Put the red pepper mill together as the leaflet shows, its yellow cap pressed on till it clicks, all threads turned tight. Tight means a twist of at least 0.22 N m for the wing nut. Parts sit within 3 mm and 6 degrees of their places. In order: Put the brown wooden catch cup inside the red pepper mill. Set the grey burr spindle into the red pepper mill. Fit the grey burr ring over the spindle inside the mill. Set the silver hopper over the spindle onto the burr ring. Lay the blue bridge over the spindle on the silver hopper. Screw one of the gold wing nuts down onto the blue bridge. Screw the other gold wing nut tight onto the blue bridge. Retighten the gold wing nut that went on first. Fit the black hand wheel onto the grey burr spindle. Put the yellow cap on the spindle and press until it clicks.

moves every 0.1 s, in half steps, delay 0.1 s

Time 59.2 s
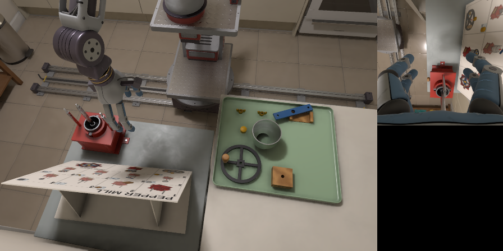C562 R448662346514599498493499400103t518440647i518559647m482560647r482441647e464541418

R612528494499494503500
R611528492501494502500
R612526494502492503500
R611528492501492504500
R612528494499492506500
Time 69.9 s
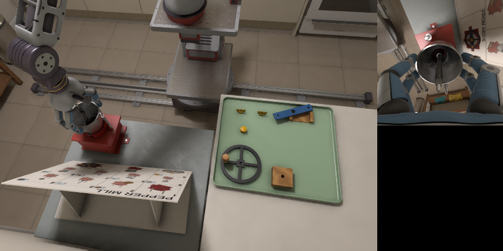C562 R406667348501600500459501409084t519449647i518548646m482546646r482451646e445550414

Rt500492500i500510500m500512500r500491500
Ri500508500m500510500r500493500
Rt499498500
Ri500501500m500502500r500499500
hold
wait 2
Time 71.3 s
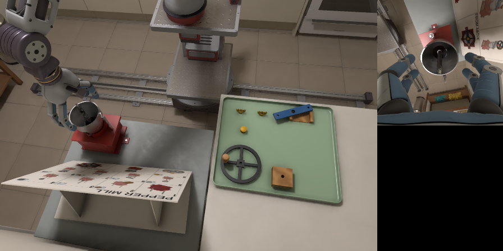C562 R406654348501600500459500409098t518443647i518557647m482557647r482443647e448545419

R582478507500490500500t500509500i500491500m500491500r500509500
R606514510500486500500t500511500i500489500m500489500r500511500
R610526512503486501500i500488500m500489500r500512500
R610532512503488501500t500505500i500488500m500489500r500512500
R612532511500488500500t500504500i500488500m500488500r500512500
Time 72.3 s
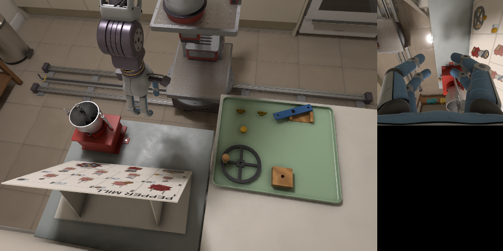C562 R460663353499600501480501402046t518466647i518527647m482527647r482473647e473537423

R612530511500486500500t500503499i500495499m500495499r500505499
R612530511500488500500t500512497i500479494m500479494r500520494
R610532509502488499500t500502500i500499500m500499500r500501500
R609530511502486499500t500504499i500496499m500496499r500504499
R610530512500486500500t500499502i500510503m500510503r500490503
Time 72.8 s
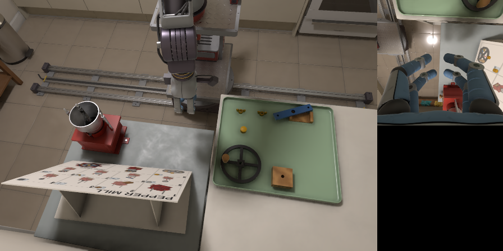C562 R487670356499600502491502400025t518476646i518517645m482517645r482483644e483538420

R611530514500486500500t500500501
R612532511499488498500
R610530509499488498500
R610530512502488499500
R610530512502486499500
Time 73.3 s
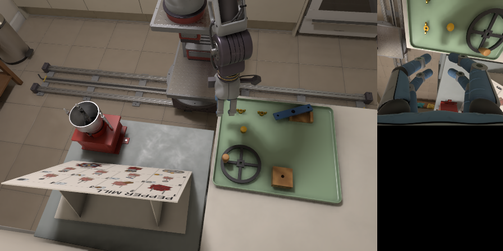C562 R519679360498600501504502400033t518475647i518524647m482525647r482475647e501543416

R612532511500486500500
R612530511500486500500
R610530509500488500500
R609530511500488500500
R610532512500486500500
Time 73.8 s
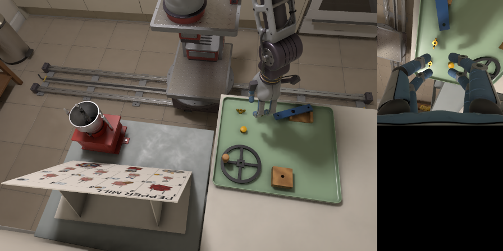C562 R548687362496600501516502401033t518475647i518524647m482525647r482475647e519551413

R610530512500486500500
R604528511502488499500
R583522509501490497500
R558516507499494498500
R529508504
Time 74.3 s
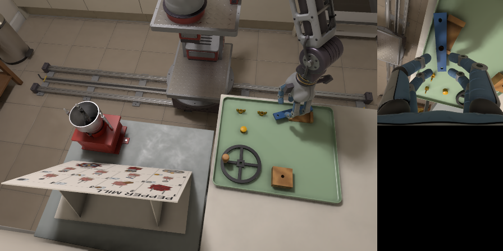C562 R571694365496600501526502403033t518475647i518524647m482525647r482475647e533560413

hold
R500500500
R500500500
hold
R500500500500498500500
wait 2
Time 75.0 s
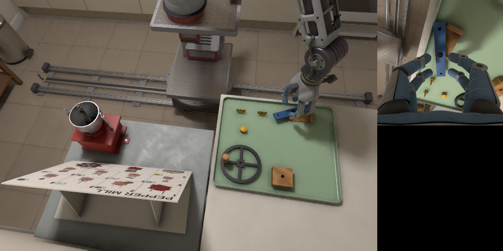C562 R573694365496600501527502404033t518475647i518524647m482525647r482475647e534560413

R501514497
R501528497501498502500
R501536497
R502534499
R502528499
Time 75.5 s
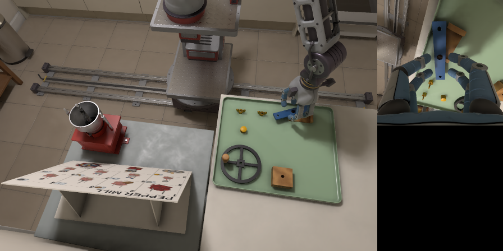C562 R573700365496600502527503404033t518475647i518524647m482525647r482475647e536565410

R500520500
hold
R500504500
hold
Rt500504500i500496500m500496500r500503500
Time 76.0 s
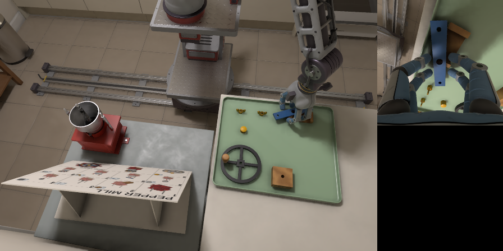C562 R573703365496600501527503404033t518475647i518524647m482525647r482475647e537566409

Rt500507500i500493500m500493500r500507500
Rt500510500i500490500m500490500r500510500
Rt500505500i500495500m500495500r500505500
Rt500502499i500498499m500498499r500502499
Rt500513494i500481492m500481492r500518492
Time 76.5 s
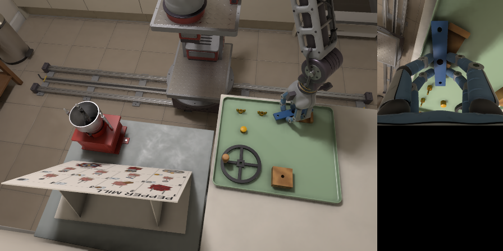C562 R573703365496600501527502404023t518481647i518520647m482519647r482480647e537566409

Rt500524488i500465482m500466482r500534482
Rt500532482i500456472m500457472r500543473
hold
hold
R500492500r500541475
R497482499
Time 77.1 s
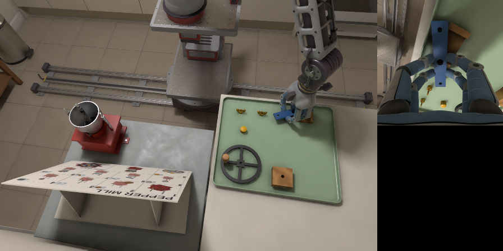C562 R573703365496600501527502404019t518483646i518518646m482518646r482483646e537566409

R487466499500502500500
R469456497
R436454495500504500500
R407460491500508500500
R391462489500510500500
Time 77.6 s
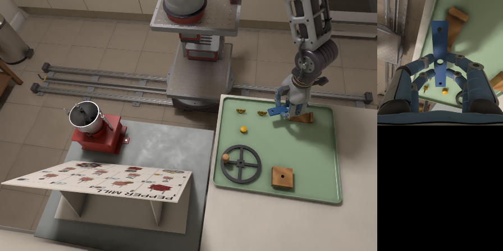C562 R561693363496600501524502403019t518483646i518518646m482518646r482483646e527557412

R388462489500508500500
R388464489500508500500
R390464488500508500500
R391464489500508500500
R390462491500508500500
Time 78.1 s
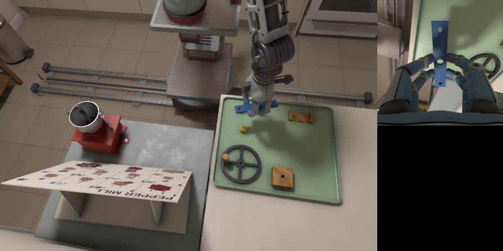C562 R532683361497600501517502401019t518483646i518518646m482518646r482483646e509546414

R388462489500508500500
R390462488500508500500
R391464489500508500500
R391464489501508502500
R390462488501508502500
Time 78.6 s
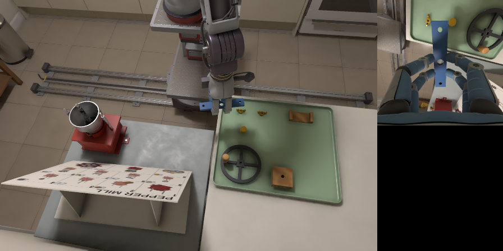C562 R503673358498600502510502400019t518483646i518518646m482518646r482483646e492539419

R390462488498508501500
R390462491498508501500
R391464489500508500500
R391464489500508500500
R390462488500508500500
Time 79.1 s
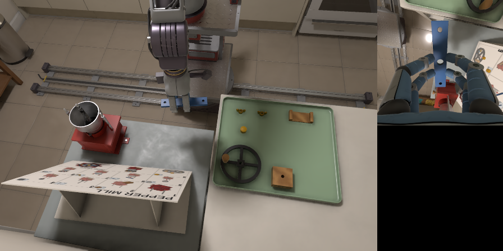C562 R474664355499600501502501400019t518483646i518518646m482518646r482483646e478536423

R391462489501510502500
R390462488501510502500
R391462489500508500500
R391464489500508500500
R391464489498508501500
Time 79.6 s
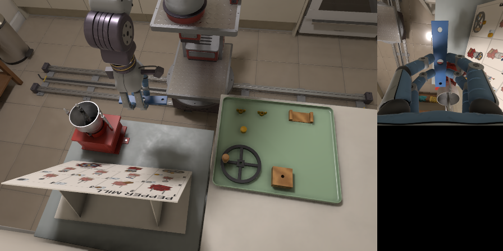C562 R445654352500600502494502400019t518483646i518518646m482518646r482483646e467536425

R390464488498508501500
R388464489500508500500
R390468488500508500500
R391478489500508500500
R394490490500508500500
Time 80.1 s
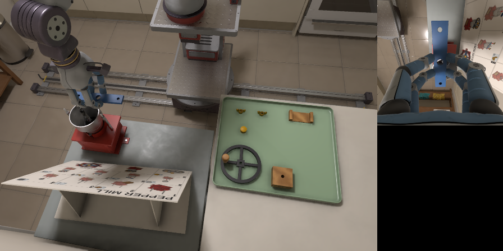C562 R416645349500600501487501401019t518483646i518518646m482518646r482483646e455540424

R419508492500506500500
R451518495499504503500
R479518497
Rt500529484i500457471
hold
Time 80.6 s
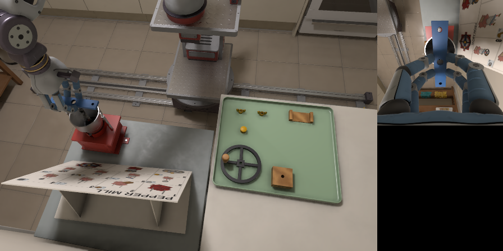C562 R404648348500600501484501401019t518483646i518518646m482518646r482483646e448544420

hold
hold
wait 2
R498506501496500498500
R497514502493498497500
R497518502
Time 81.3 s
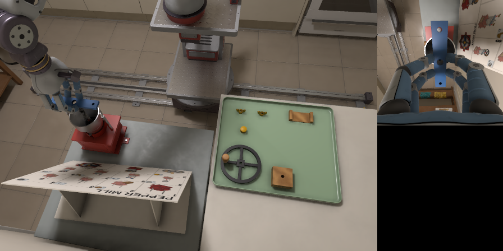C562 R404649348501600500484500401019t518483646i518518646m482517646r482482646e448544421

R498516501
R500516500
R500514500
hold
R500502500
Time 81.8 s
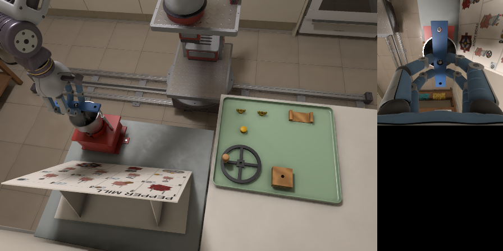C562 R403653348501600499484499401019t518483646i518518646m482517646r482482646e447545420

R500500500
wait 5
R500504500
R500508500
R500512500
R500510500
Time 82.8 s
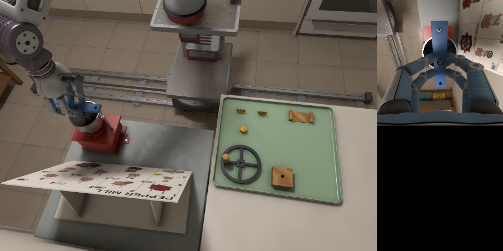C562 R403655348501600498484499401019t518483646i518518646m482517646r482482646e447545419

R500506500
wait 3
R500500500
hold
hold
R503506501
R503512501501500502500
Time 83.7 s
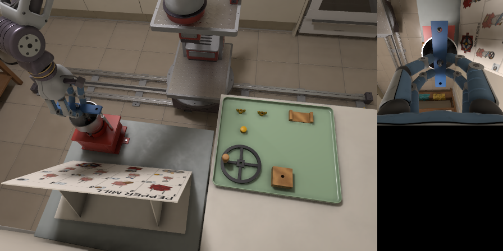C562 R403656348501600498484499401019t518483646i518518646m482517646r482482646e447545419

R503516501
R500516500
R500516500
R500514500
R500512500
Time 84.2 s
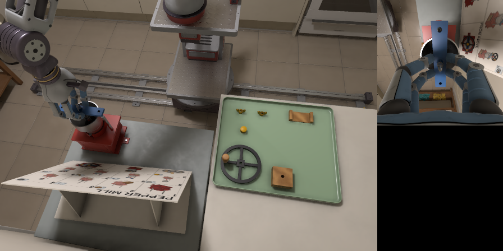C562 R404660348500600499484499401019t518483646i518518646m482517646r482482646e446547417

R500512500
R500516500
R500516500
R500512500
hold
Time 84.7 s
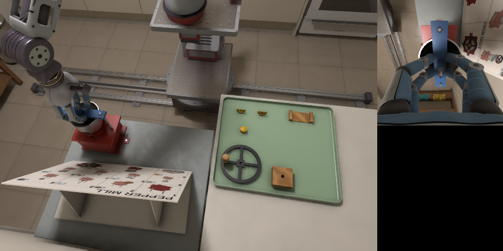C562 R404664348500600499485499401019t518483646i518518646m482518646r482482646e445548416

hold
hold
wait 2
Rt500516493i500476489m500476489r500523490
Rt500500499i500499500m500499500r500501500
Rt500499500i500501500m500501500r500500501
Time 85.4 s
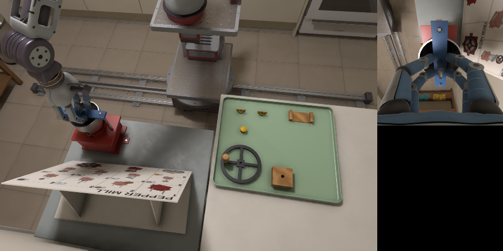C562 R404663348500600499485499401021t518482646i518519646m482518646r482482646e445548416

Rr500499500
Rt500499500
Ri500500499m500500499r500500499
Rt500497500i500502500m500502500r500498500
Ri500503500m500503500r500497500
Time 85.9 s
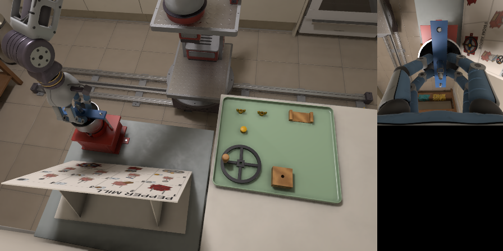C562 R404664348500600499485499401027t518479646i518521646m482521646r482480646e445548416

Rr500497500
Rt500500499i500501500m500501500
Rt500501500r500498500
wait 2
R500480500
R500456500
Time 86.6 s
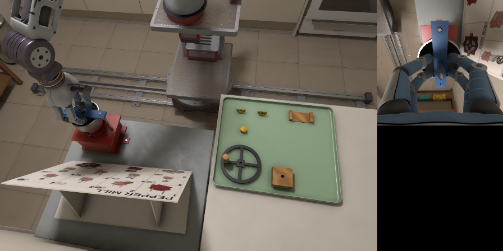C562 R404663348500600499485499401028t518479646i518523646m482522646r482477646e445548417

R507434503500498500500t500499500m500501500
R517426503500492500500t500500501m500500501r500500501
R532438505500478500500t500503501i500496501m500497501r500503501
R543462507500466500500
R550486509500462500500i500496500m500496500r500505500
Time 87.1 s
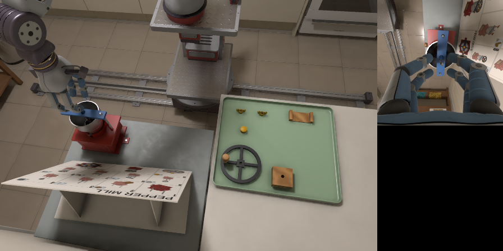C562 R408648349500600499495499400026t518480647i518521647m482521647r482478647e450542422

R554500509500462500500t500506498i500493498m500492498r500508498
R556514511502462499500t500501500i500499500m500498500r500502500
R554520509500460500500
R554522509500460500500
R554522509500462500500i500501500
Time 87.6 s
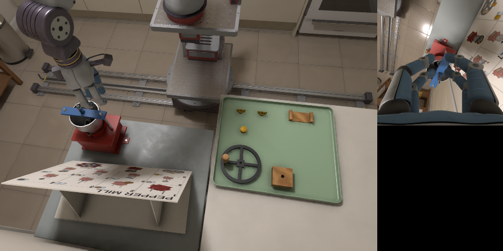C562 R424651352500600499534499406019t518483647i518518647m482517647r482482646e458538426

R554522509500462500500m500501500
R554522509500460500500
R554524509500460500500
R554524509500462500500
R554522509500462500500
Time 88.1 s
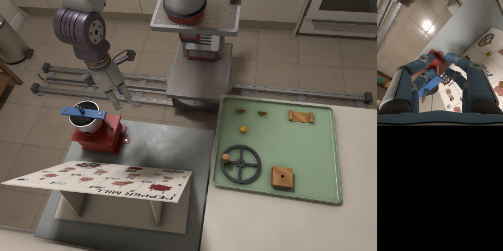C562 R438657354500600499565499424020t518482647i518518647m482518647r482482647e464536426

R554522509500462500500
R554522509500462500500
R554522509500462500500
R554522509500460500500
R556522511500460500500
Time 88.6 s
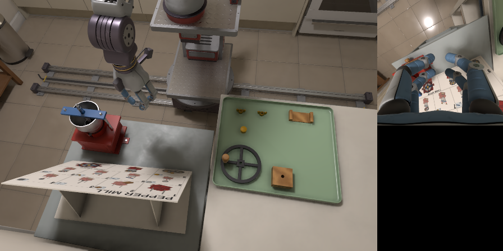C562 R453662357500600500587500451020t518482647i518518647m482518647r482482647e469536425

R554522509500462500500
R554522509500462500500
R554522509500462500500
R556522511500460500500
R554522509500460500500
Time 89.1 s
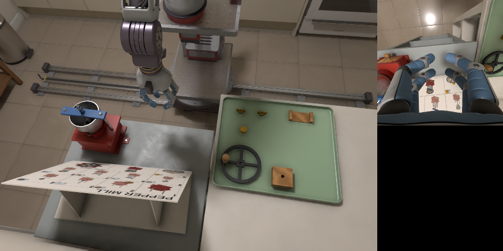C562 R467668359500600500599500484020t518482647i518518647m482518647r482482647e475536424

R554522509500462500500
R554522509500462500500
R554522509500462500500
R554524509500462500500
R554522509500460500500
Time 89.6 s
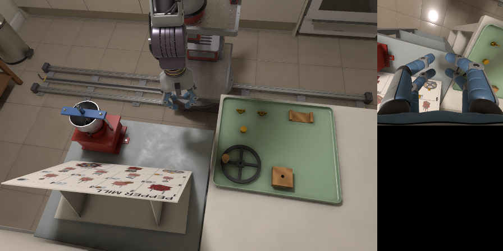C562 R482674361500600500598500519020t518482647i518518647m482518647r482482647e482537421

R554522509500460500500
R554522509502462499500
R554524509502462499500
R554524509499462498500
R556522511499460498500
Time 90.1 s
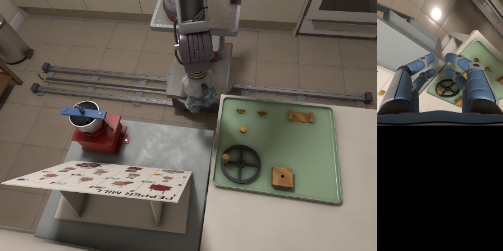C562 R496680364500600500585500553020t518482647i518518647m482518647r482482647e489540418

R554520509500460500500
R554522509500462500500
R554522509500462500500
R554522509500462500500
R554522509500462500500
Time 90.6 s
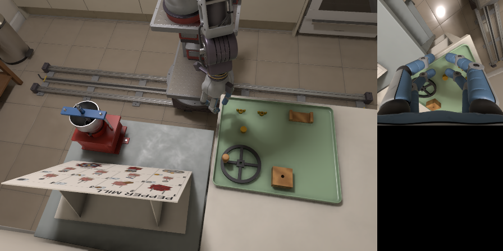C562 R510686366500600500561500579020t518482647i518518647m482518647r482482647e497543415

R554522509499462498500
R554522509499460498500
R556522511500460500500
R554522509500462500500
R546518507500468500500
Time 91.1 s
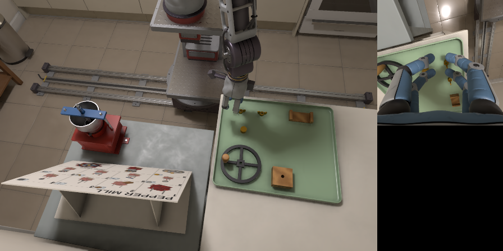C562 R525692369500600500530500595020t518482647i518518647m482518647r482482647e507547413

R536516507500474500500
R521508503499486498500
hold
R500500500500500500500
hold
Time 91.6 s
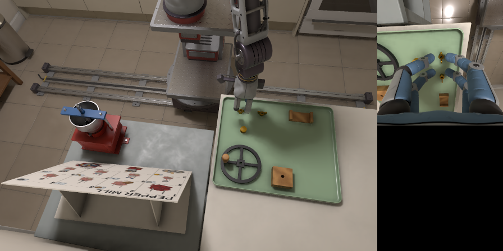C562 R530694369500600500518500598020t518482647i518518647m482518647r482482647e510548412

hold
hold
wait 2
R502514503500498500500
R505528504500496500500
R504536502502496499500
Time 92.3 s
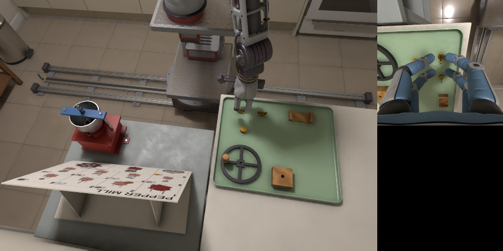C562 R530697370500600500517500599020t518482647i518518647m482518647r482482647e511550410

R502534499
R500532500
R500528500
R500520500
R500512500
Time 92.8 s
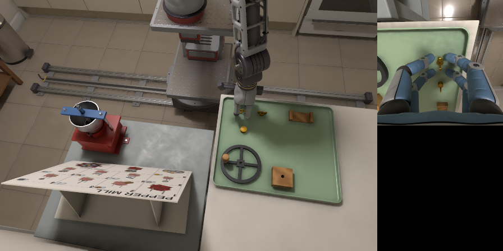C562 R530704370500600501516499599020t518482647i518518647m482518647r482482647e513555406

R500506500
hold
hold
Rt500502500i500498500m500498500r500502500
Rt500506500i500495500m500495500r500505500
Rm500495500
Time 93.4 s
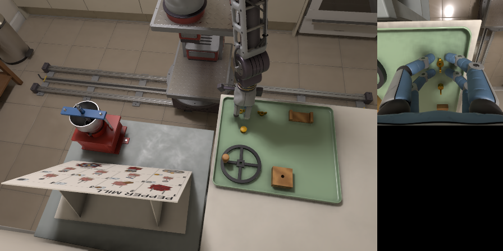C562 R530705370500600501516499599016t518484647i518517647m482516647r482483647e514555405

Rt500506500i500495500m500495500r500505500
Rt500506500i500495500m500495500r500505500
Rt500506500i500495500m500495500r500505500
Rt500506500i500495500m500494500r500505500
Ri500495500m500494500r500505500
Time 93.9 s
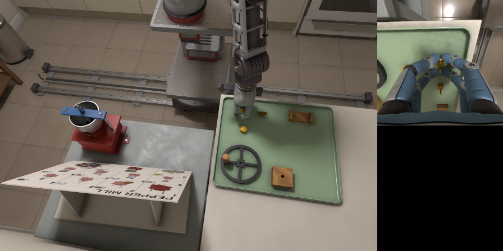C562 R530705370500600501516499599002t518493647i518511647m482509647r482491647e514555405

Rt500500499i500500499m500495500r500505500
Rt500505498i500493497m500495498r500505498
Rt500508496i500489495m500492495r500508495
Rt500507497i500491497m500494496r500506496
hold
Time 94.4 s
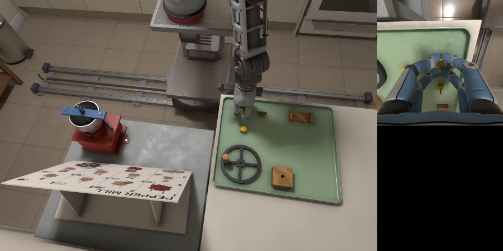C562 R530705370500600501516499599000t518494647i518510647m482506646r482493646e514555405

Rm500496498
Ri500491496
hold
hold
R498494501
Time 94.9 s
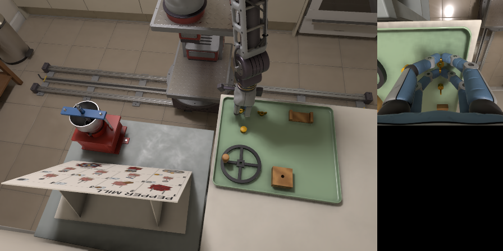C562 R530705370500600501516499599000t518494647i518510647m482506646r482493646e514556405

R498484501
R492468498
R479456495500504500500
R451452488500508500500
R423456480500512500500
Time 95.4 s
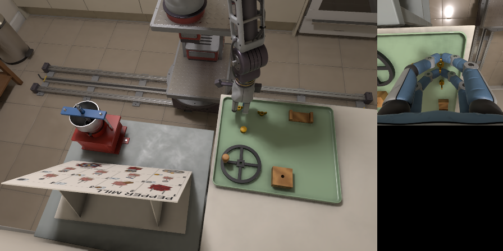C562 R525697369500600500518500598000t518494647i518510647m482506646r482493646e508550409

R405458475500514500500
R403458474500514500500
R403456474500514500500
R403456474501514502500i500491496m500497498r500504498
R403456474501514502500
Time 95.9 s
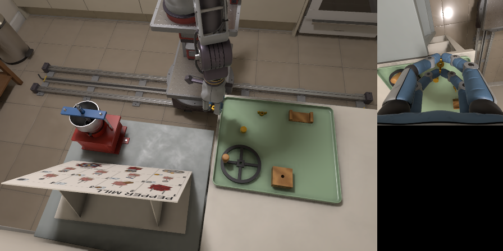C562 R500685362501600500531499595000t518494647i518510647m482506646r482493646e491543413

R403458474501514502500
R403458474498514501500
R403458474498514501500
R403456474501514502500
R403458474501514502500
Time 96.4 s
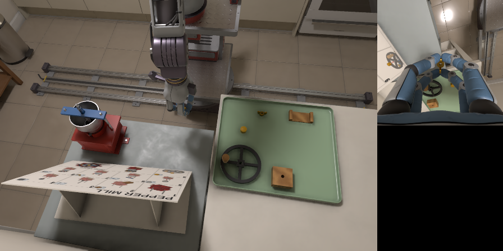C562 R475674356501600501543499590000t518494647i518510647m482506645r482494645e478540417

R403456474500514500500
R403456474500514500500
R403456474501514502500
R404458473501514502500i500490496m500497499r500503499
R404458473500514500500
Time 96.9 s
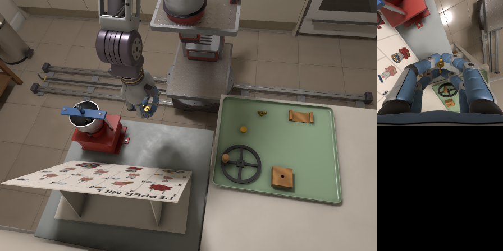C562 R449663349501600501554499584000t518494647i518510647m482506645r482494645e467539419

R404458476498514501500
R404456476499514503500
R411462476501512502500
R432480481500510500500
R459498489500506500500
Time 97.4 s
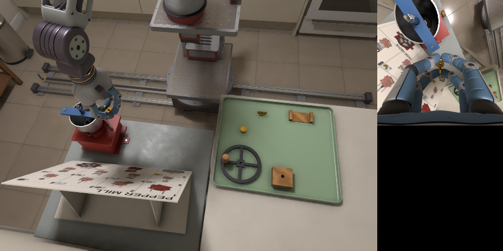C562 R426653343501600501564499577000t518494647i518510647m482507646r482493646e457542418

R482506495
hold
hold
hold
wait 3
R492506506498500501500
